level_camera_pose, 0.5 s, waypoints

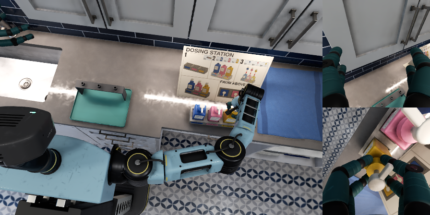R 355 1049 339, 0 100 0, -53 0 85, 11, tips 19 -13 130, 19 14 131, -19 15 130, -19 -14 130. L -462 599 488, 59 24 77, 79 0 -61, 112, tips 19 66 131, 19 -66 131, -19 -66 131, -19 66 131. Base. Camera 1201, 0 95 32, 100 0 0
R589762335500600500447500585011t500500500i500500500m500500500r500500500 L385650372559524577579500439112t500500500i500500500m500500500r500500500 B500500500

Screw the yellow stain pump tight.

R589762335500600501425499566034t500486500i500514500m500514500r500486500
